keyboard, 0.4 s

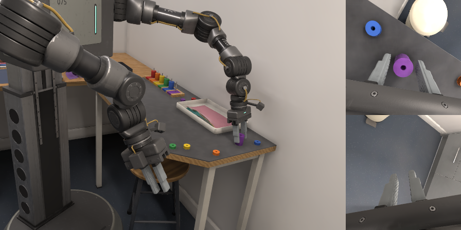R 15 473 623, 48 85 -22, 77 -53 -35, 21. L 327 533 1065, 19 97 -17, -66 0 -75, 47. Base. Camera 563, 4 40 92, 100 -10 0

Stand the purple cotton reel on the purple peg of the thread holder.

L> d1 f3 x22
